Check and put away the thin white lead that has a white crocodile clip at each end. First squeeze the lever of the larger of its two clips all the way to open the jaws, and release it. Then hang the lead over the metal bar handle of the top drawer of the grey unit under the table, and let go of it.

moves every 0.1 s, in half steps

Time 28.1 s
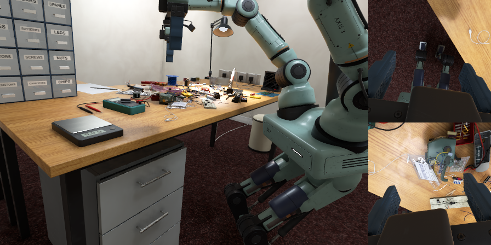C518 R482510500500600500492500600094e557455502 L491498404500600500492500600094e562453387

R500500500500500500494 L500500500500500500486
R500500500500500509500 L497518521499500506500
R499500502499500521489 L493546552498498514481
R501498503497500534500 L492572582498498523500
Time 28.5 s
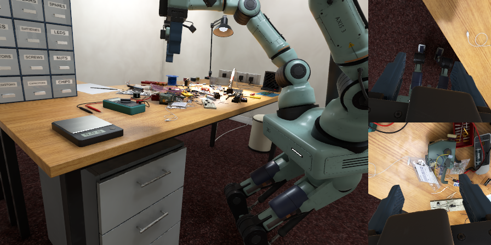C518 R482511500494600500492500600081e559454503 L490502408496600499492500600067e563452387

R501498503496500542494 L490586601498498528487
R501496503496500545500 L490590606499498530500
R499496502496500547494 L487592607499498530486
R499496502496500547500 L489592608498498532500
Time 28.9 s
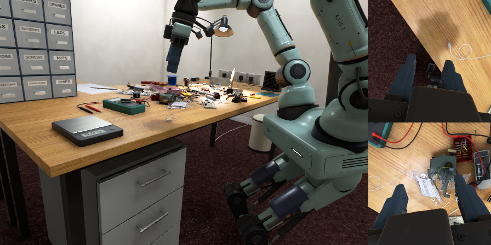C518 R481510501470595498492500600069e572446505 L488516425480598498490500600040e566450391

R501496503496500545493 L488592609498500532487
R501494503496500545500 L489590608497500530500
R501494503496500545494 L489590603498500528494
R501492503496500547500 L491590593498498523500
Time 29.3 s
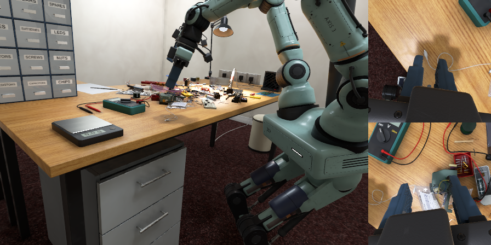C518 R482509501448585496492500600056e583441506 L486530441465594496490500599021e564451400

R503492504496500547494 L493590581500498520497
R504492502496500545500 L494590568500500513500
R504492502496500545500 L496592556
R502492501498500537500 L497574539
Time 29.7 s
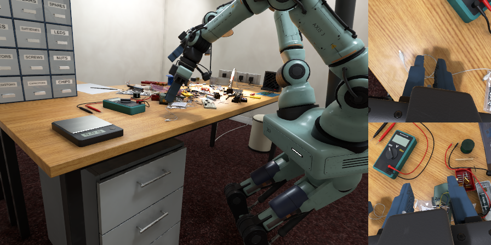C518 R482508501429570494492500600050e592438506 L485545452458591495489500599018e561456411

L499548521
R500496500499500511500
R500498500
hold
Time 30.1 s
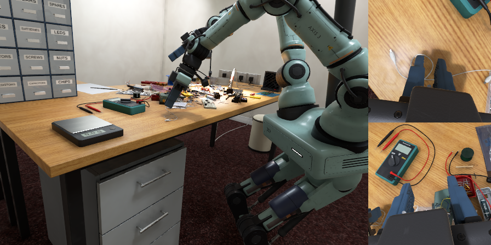C518 R482508502424564494492500600050e595438506 L485549454458591496489500599018e560459415

hold
L500500500
L499504502
L499508502
L498514504
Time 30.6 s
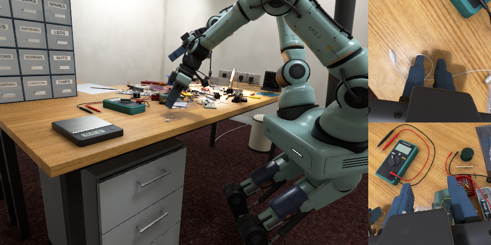C518 R482508502424564494492500600050e595438506 L485550454458591496489500599018e560459415

L496514503
L496516503
L496516503
L498516504
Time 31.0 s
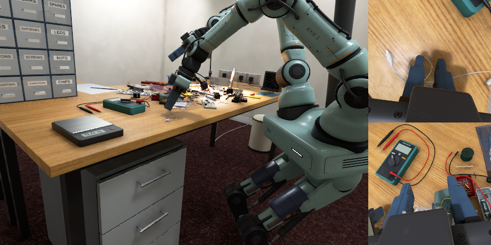C518 R482508502424564494492500600050e595438506 L485552455458591496489500599018e559460416

L498514504
L496514505
L495514506
L495514506
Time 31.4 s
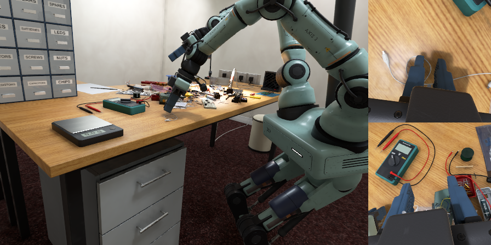C518 R482508502424564494492500600050e595438506 L484554455458591496489500599018e558462417

L495514506
L496514505
L499514502
L500512500
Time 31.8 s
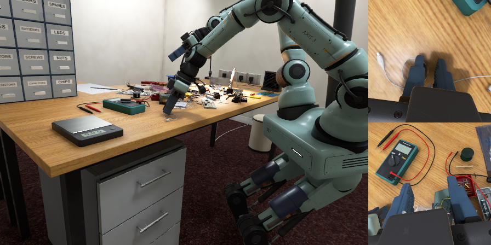C518 R482508502424564494492500600050e595438506 L484556456458591496489500599018e557463418

L500512500
L500510500
L500510500
L500510500
